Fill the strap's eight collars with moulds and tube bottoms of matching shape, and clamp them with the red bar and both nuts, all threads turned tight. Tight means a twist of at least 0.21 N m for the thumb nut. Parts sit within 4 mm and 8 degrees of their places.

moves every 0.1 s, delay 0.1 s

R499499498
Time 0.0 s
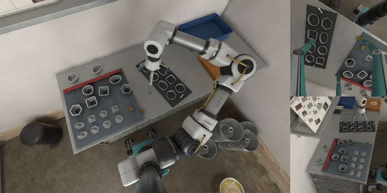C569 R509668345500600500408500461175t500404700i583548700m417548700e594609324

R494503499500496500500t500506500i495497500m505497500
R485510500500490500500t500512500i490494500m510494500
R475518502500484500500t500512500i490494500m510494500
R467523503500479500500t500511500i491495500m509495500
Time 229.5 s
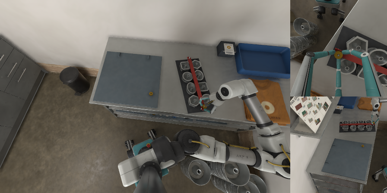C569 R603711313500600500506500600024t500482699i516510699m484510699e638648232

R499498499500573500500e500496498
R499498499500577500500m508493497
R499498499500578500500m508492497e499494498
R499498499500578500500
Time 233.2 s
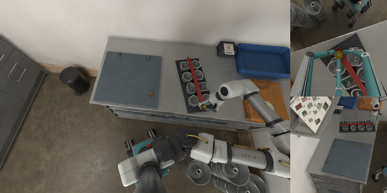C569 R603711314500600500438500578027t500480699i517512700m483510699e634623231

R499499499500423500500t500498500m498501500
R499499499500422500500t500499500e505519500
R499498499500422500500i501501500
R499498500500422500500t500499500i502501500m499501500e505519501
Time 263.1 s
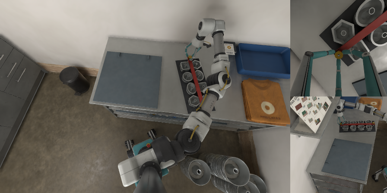C569 R591711420500600500416500446029t500479698i517511698m482510699e599653331

R499498498500421499500
R499498498500422500500
R499498498500422500500
R500498498500422500500
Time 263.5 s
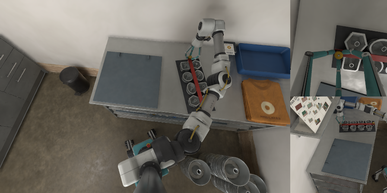C569 R591711419500600500484500401029t500479698i517511698m481510699e600653331

R500498499500422500500
R499498499500422500500
R499498498500422500500
R499498498501421500500
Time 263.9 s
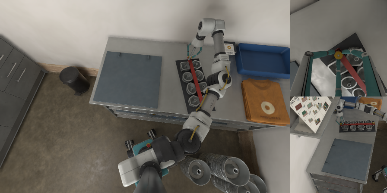C569 R591711420500600500562500422029t500479698i517510698m481510699e599652331

R499498498501421500500
R499498498500421500500
R500498498500422500500
R500498498500422500500
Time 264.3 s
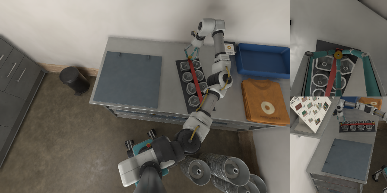C569 R591711420500600500600500494028t500479698i517510698m481510699e600652330

R499498498500422500500
R500498498500422500500t500497501i500500501m501500501
R500498498500422500500i499499501m503499501
R499498498500425500500i498498501
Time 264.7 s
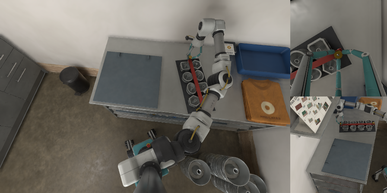C569 R591711420500600500572500570030t500477699i517510699m482510699e600652330

R499498498500445500500t500502500i499498500m502499500
R499498498500471500500t500507498i492495497m507496497
R499498498500509500500t500512496i486492494m514492494
R499498498500541500500t500512496i484490493m515491493
